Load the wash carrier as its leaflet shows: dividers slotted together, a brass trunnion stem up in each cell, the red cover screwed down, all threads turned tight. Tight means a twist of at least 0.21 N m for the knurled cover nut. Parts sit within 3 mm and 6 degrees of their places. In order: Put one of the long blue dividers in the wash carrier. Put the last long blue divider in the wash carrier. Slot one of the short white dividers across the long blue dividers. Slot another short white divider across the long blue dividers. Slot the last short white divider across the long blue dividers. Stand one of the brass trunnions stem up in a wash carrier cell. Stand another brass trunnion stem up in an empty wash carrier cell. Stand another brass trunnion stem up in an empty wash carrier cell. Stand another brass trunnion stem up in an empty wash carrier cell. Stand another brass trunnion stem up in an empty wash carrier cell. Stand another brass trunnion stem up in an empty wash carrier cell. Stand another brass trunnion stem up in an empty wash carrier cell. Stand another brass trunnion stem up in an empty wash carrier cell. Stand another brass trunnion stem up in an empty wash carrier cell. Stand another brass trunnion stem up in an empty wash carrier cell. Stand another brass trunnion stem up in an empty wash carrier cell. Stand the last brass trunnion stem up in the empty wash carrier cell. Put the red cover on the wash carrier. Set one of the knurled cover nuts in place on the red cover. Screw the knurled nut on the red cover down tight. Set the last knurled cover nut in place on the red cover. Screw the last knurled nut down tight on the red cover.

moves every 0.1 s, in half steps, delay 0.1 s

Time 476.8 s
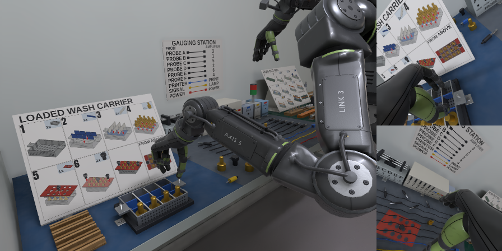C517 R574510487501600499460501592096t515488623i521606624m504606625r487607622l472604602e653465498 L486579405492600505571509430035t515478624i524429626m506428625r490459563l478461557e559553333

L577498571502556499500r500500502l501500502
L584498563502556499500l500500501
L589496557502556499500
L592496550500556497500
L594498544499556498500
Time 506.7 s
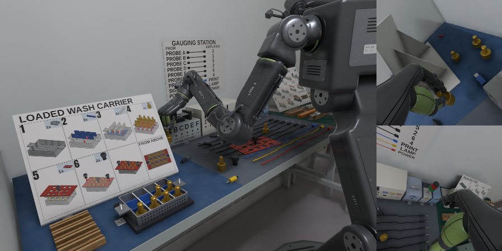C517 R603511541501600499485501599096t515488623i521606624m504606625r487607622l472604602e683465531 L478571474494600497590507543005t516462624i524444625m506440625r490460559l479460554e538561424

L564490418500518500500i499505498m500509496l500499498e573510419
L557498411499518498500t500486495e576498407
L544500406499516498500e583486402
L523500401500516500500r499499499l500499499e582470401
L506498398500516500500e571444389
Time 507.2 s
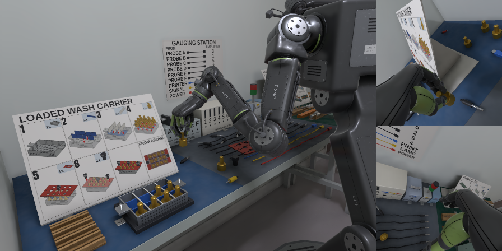C517 R603510541501600499485501599096t515488623i521606624m504606625r487607622l472604602e683465531 L493570450494600498596506527004t516461623i524444624m506440625r490459557l478459552e560559399

L491496396500516500500e562434397
L476494400500518500500e559450431
L464494403498518501500e548462454
L456494406500516503500e530458459
L450494408501516502500e515470472
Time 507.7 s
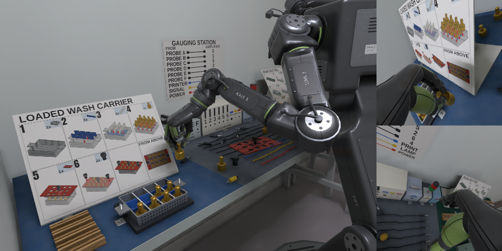C517 R603510541501600499485501599096t515488623i521606624m504606625r487607622l472604602e683465531 L487569423494600499599506510004t516461623i524444624m506440625r490458556l478458551e574544380

L449494411500516500500e503494493
L449494411498516501500e492506506
L451498413500518503500e482506505
L455508419501518502500e476512512
L462520432500514500500e475508510
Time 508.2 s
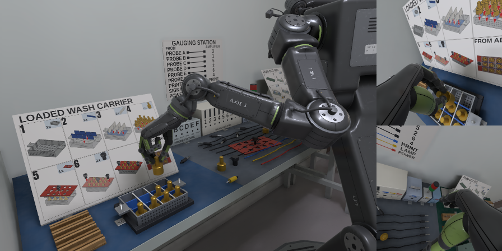C517 R603511541501600499485501599096t515488623i521606624m504606625r487607622l472604602e683465531 L472569398493600501600507494004t516461623i524444624m506440625r490458556l478458551e571544380

L476534458498510501500t499486495i499504499m499510495r500499500
L493540483
L502524499498502501500
hold
hold
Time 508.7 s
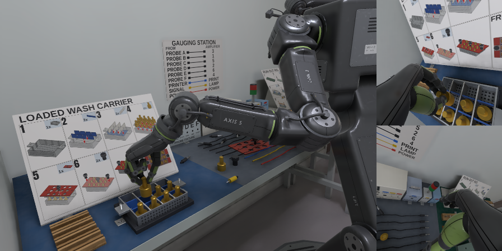C517 R603510541501600499485501599096t515488623i521606624m504606625r487607622l472604602e683465531 L468577390493600502599507488004t516461623i524444625m505441625r490457556l478458551e569546381

L503498500
hold
L504504502501500504500
L503508505500500507500
L503514505
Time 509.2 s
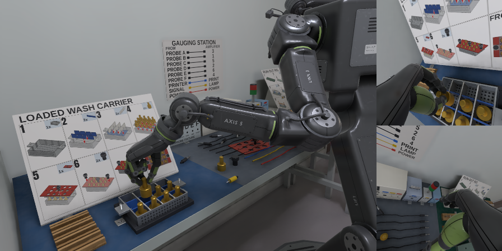C517 R603510541501600499485501599096t515488623i521606624m504606625r487607622l472604602e683465531 L468579390491600502599509488004t516461623i524444625m505441625r490457556l478458551e571547382

L502520503
L503524500t498487495
L503526500
L502526499
L503524500
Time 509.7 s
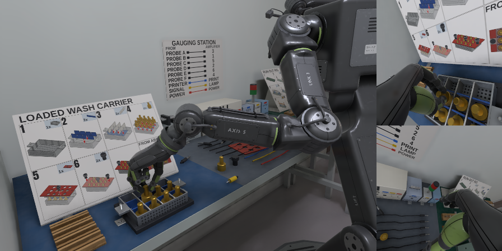C517 R603510541501600499485501599096t515488623i521606624m504606625r487607622l472604602e683465531 L468585391490599502599510488004t515461623i524445624m505440625r490457556l478458551e572549384

L503512500
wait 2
L501500502
Lt499490496i499502499m500508496
Lt500497499i500501500m500503499
L501500502500498500500t500501500i500499500m500499500
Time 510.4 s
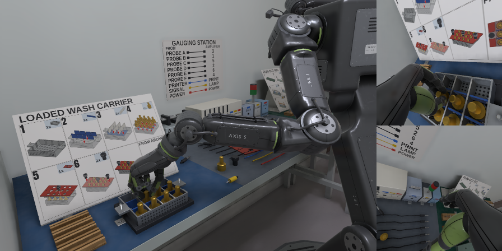C517 R603510541501600499485501599096t515488623i521606624m504606625r487607622l472604602e683465531 L468588390490599501599510488004t515462623i523445624m505440625r490457556l478458551e572550385

Lt500503500i500497500m500497500
L503496500500500500500t500505500i500495500m500495500
L503476500t500515500i501485500m500487499r500500503l500502504
L502454503i500487501m501488500r500501504l500501503
L511442519500502500500t500510501m501494500r500502507l501502506
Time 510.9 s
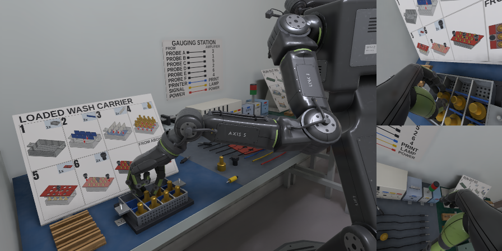C517 R603510541501600499485501599096t515488623i521606624m504606625r487607622l472604602e683465531 L468584391490599501599510488029t515474624i524432625m505428625r490458558l478460554e572549384

L524440537r500501504l501500503
L540454560500502500500m500502500r500499504l500500503
L549470580r500500502l500500502
L553480590502502499500r500500502
L553484590502504499500
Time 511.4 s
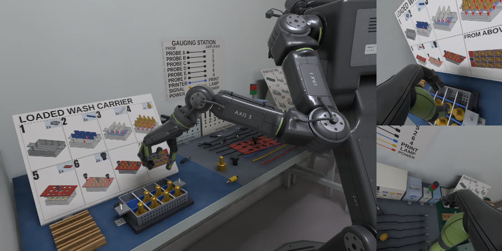C517 R604510541501600499485501599096t515488623i521606624m504606625r487607622l472604602e683465531 L478573408490599502599510487034t515478625i524429625m506428625r490459564l478460558e577550385

L553486590r500501501l501500501
L552486591499504498500r500501501e507528531
L546484593
L538482596502502499500r500500501
L525482598502502499500l500501501
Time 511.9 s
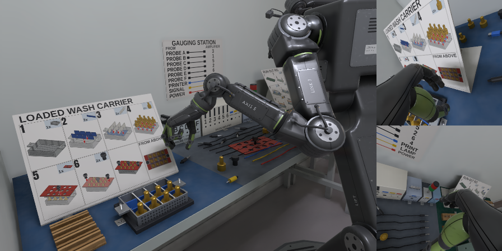C517 R603510541501600499485501599096t515488623i521606624m504606625r487607622l472604602e683465531 L491569434490600502598510484034t515478625i524429625m506428625r490460566l479460559e578558394

L513482601500504497500
L497480600499504498500
L484478599e402510542
L470480597500502500500e391494536
L460480592502504499500e394490548
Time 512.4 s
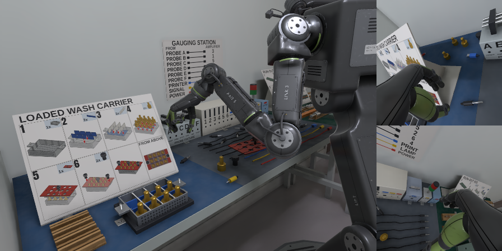C517 R603511541501600499485501599096t515488623i521606624m504606625r487607622l472604602e683465531 L488564461491600501598509482034t515478625i524429625m506428625r490460566l479461560e555562406

L452480588502504499500
L446480582
L443480582500502500500
L442482580500504500500
L437486577
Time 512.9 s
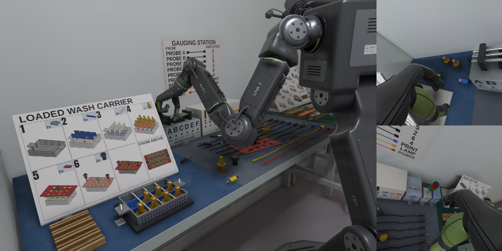C517 R603511541501600499485501599096t515488623i521606624m504606625r487607622l472604602e683465531 L472560485493600501597507479034t515478625i524429625m506428625r490460566l479461560e532557424

L434492573501504502500
L428504568
L424518559503502500500e462470544
L422538535503502500500
L423554515503504500500
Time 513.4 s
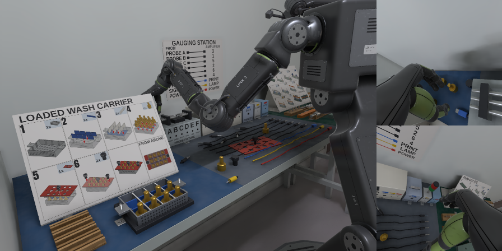C517 R603510541501600499485501599096t515488623i521606624m504606625r487607622l472604602e683465531 L451563501493600501597507477034t515478625i524429625m506428625r490460566l479461560e520549438

L433562503
L446564496501502502500
L467560494501502502500
L488548496
L499528498
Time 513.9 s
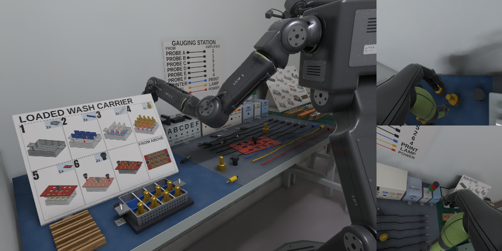C517 R603510541501600499485501599096t515488623i521606624m504606625r487607622l472604602e683465531 L438579501493600501597507476034t515478625i524429625m506428625r490460566l479461560e519548441

L503510498
hold
hold
L499510498t500494500i500505500m500504500
L496524501500502500500
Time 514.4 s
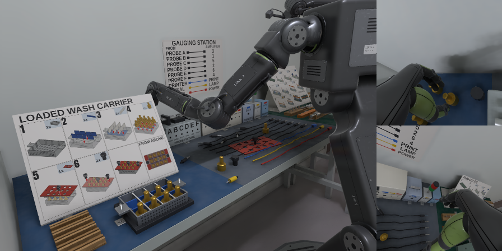C517 R603510541501600499485501599096t515488623i521606624m504606625r487607622l472604602e683465531 L438582501493600502597507476033t515477625i524430625m506429625r490460566l479461560e520549441

L497530500m500504500
L502526499t500496499m500501500
L503514498t501491498i500504499m500504499r500500498l500499498
Lt500501500i500501500m500502500r500501500l500499500
Lr500500501
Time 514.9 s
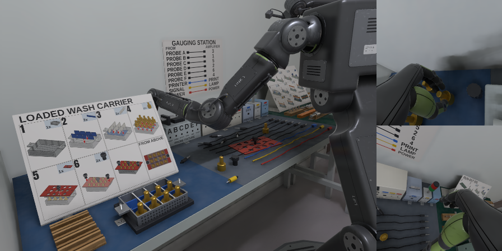C517 R603511541501600499485501599096t515488623i521606624m504606625r487607622l472604602e683465531 L437588501493600501596507475018t516468624i524436625m506434625r490460565l478461559e520550441

Lt499505501i500498501r500500501
Li500499500
hold
Lt500494500i500506500m500504500
Li500505500
Li500505500m500504500
Lt500495500i500505500m500504500
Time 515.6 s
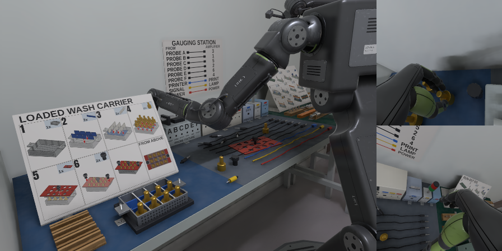C517 R603510541501600499485501599096t515488623i521606624m504606625r487607622l472604602e683465531 L437588501493600501596507475015t515468625i524438626m506437625r490460566l478460560e520550441

Lt500496500m500502500
Lt500497499i500502499m500501499r500500499l501500499
Lt501492497i499503498m500503498r500500497l500500498
Lt501488495i499505497m500506497l501500497
L502484499t501492497i499503499m500504498r500500497
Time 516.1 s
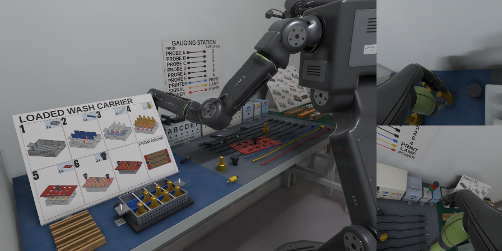C517 R603511541501600499485501599096t515488623i521606624m504606625r487607622l472604602e683465531 L437588501493600501597507475007t515463624i524443625m506439625r490460565l479460558e521550441

L502464499t500492497i499505499m500506498r500500497l501499498
L504438499t500491497r500500497l500500498
L512420499i499505498r500500497l500500498
L532420500500498500500t501489496i499505498m500507497r500500497l500500498
L562434501t501487496i499506498l500499498
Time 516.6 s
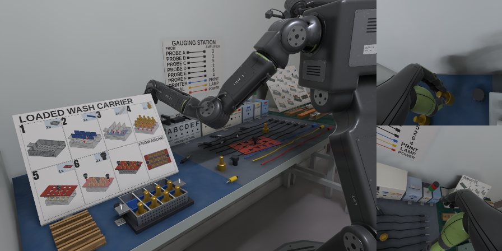C517 R603511541501600499485501599096t515488623i521606624m504606625r487607622l472604602e683465531 L438577501493600502596507475005t515462623i523444625m506440625r490460561l479460555e519548440

L583458493500498500500t501487495r500499497l500499498
L593482476m499508497l500499498e532530463
L591496455499496498500l500499498e542532448
L584500438e547530442
L577500429r499499499e552528439
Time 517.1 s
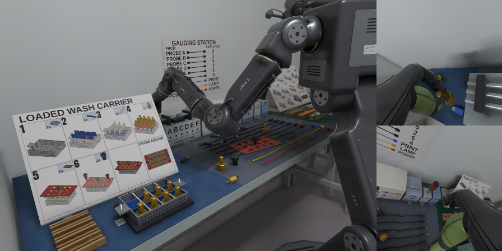C517 R603510541501600499485501599096t515488623i521606624m504606625r487607622l472604602e683465531 L461568495492600502597508477004t516462623i524444625m506440625r490459557l478458552e529556429

L572502422499498498500e557524435
L568502420e560518433
L564502418500498500500t500488496r500498499e564514431
L562502415499496498500e569508432
L560500411e575502433
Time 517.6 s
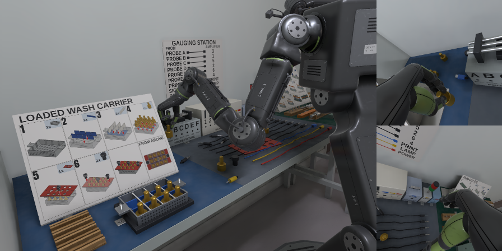C517 R603511541501600499485501599096t515488623i521606624m504606625r487607622l472604602e683465531 L480569475492600502597508479004t516462623i524444625m505441625r490458556l478458551e547561410

L553500409499498498500e580494429
L545502404500498500500e583486430
L531498402500498500500
L516498398500498500500
L502498398500498500500
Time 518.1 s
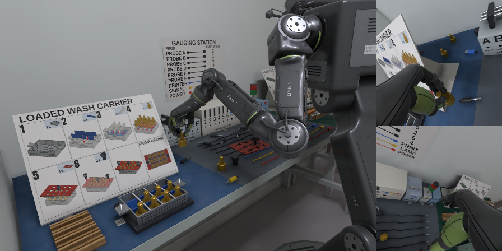C517 R603510541501600499485501599096t515488623i521606624m504606625r487607622l472604602e683465531 L492569449493600502598507481004t515462623i523444625m505441625r490457556l478458551e569556392

L487498399499496498500
L472496402
L460496406500498500500
L454494410
L449494414498496501500
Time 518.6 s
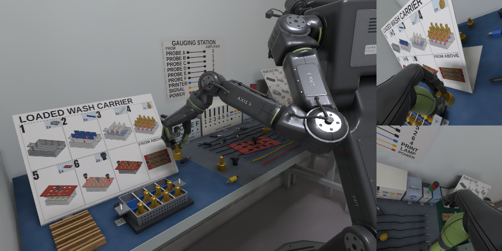C517 R603510541501600499485501599096t515488623i521606624m504606625r487607622l472604602e683465531 L485570422494600502598507483004t515462623i523444625m505441625r490457556l478458551e575547381

L446494416
L446494416e473496500
L446494416500498503500e469500505
L446496416501496502500t499488496i499505498m500509496e462500505
L451502420e460504509
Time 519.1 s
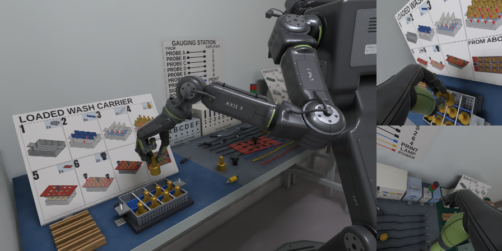C517 R603510541501600499485501599096t515488623i521606624m504606625r487607622l472604602e683465531 L469569398493600502599507486004t515462623i523444625m505441625r490457556l478458551e567544380

L455514429498498501500e463500507
L469528449498498501500
L486538473498498501500t500486495
L498534494
hold
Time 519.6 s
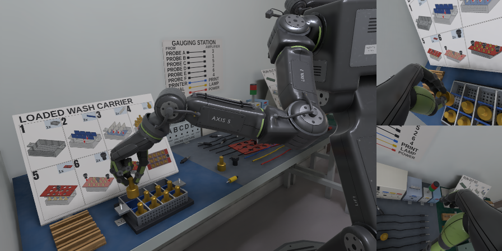C517 R603510541501600499485501599096t515488623i521606624m504606625r487607622l472604602e683465531 L460577384493600502599507487004t515462624i524445624m505441625r490457556l478458551e562545382

hold
hold
hold
hold
hold
Lm500510495
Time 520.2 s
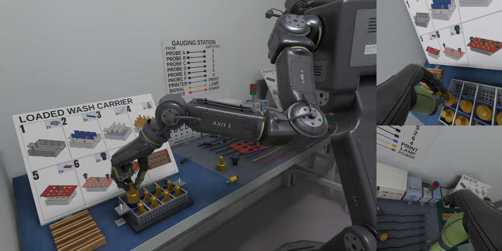C517 R603510541501600499485501599096t515488623i521606624m504606625r487607622l472604602e683465531 L460577384493600501599507487004t515462624i524445624m505441625r490457556l478458551e562545382

hold
hold
L502502503500500503500
L502508506
L502514503500498503500
L501518502
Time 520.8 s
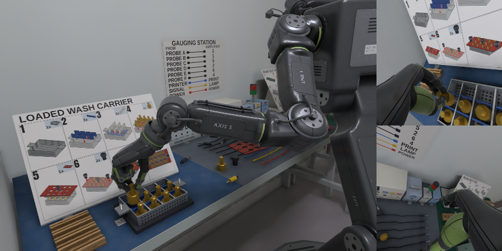C517 R603510541501600499485501599096t515488623i521606624m504606625r487607622l472604602e683465531 L460579385491600501599509488004t515462624i524445624m505441625r490457556l478458551e563546383

L501524502
L503526500
L503526500
L503522500
L503512500
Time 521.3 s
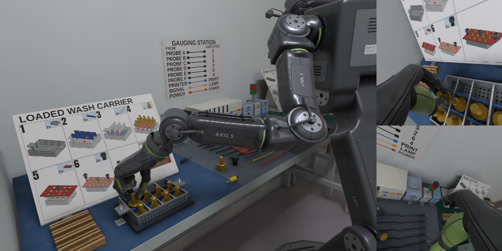C517 R603510541501600499485501599096t515488623i521606624m504606625r487607622l472604602e683465531 L460587385491600501599509488004t515462624i524445624m505441625r490457556l478458551e564549385

hold
hold
L501500502t500493498i500502500m500505498
Lt500501500i500501500m500501500
Lt500502500i500498500m500498500
L503494500t500504500i500495500m500496500
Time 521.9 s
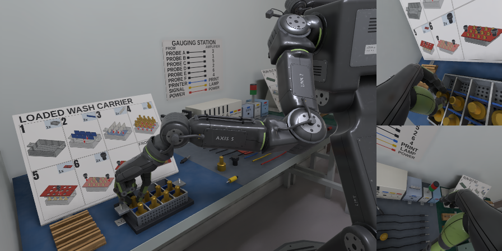C517 R604510541501600499485501599096t515488623i521606624m504606625r487607622l472604602e683465531 L460588385491600501599509488007t515464624i524444625m505440625r490457556l478458551e564549385

L503478500t500511500i500488500m500489500r500501502l500501501
L502456503t500514500i500485500m500486500r500503503l500500503
L513442518500496500500t500511500i500489500m501492500r500501505l500501504
L528440539500490500500m501498500r500501503
L544456562500486500500r500499505l501503504
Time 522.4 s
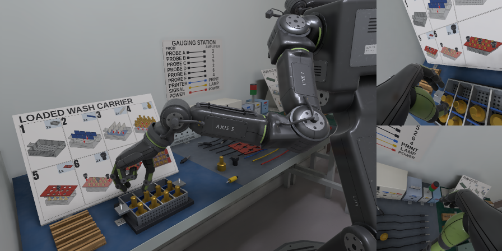C517 R603510541501600499485501599096t515488623i521606624m504606625r487607622l472604602e683465531 L463577389491600501599509492034t515477624i524429625m506427625r490459560l478459555e566548383

L554472580500482500500r500501505l501502503e530532528
L557482587502482499500r500501505l501501503e527538538
L557486587502482499500
L558488589499482498500l500500502
L558488589499482498500
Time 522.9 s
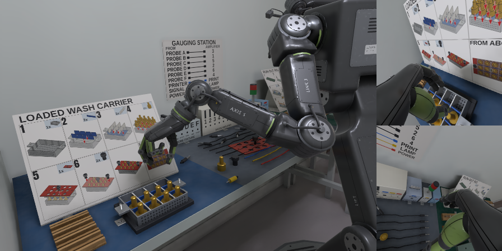C517 R603510541501600499485501599096t515488623i521606624m504606625r487607622l472604602e683465531 L477572410491600499599509507034t515478624i524429625m506428625r490460566l479461559e573555391

L557488587500482497500
L553486590500482497500
L547486594500482497500
L535484598502482499500
L520484601499482498500
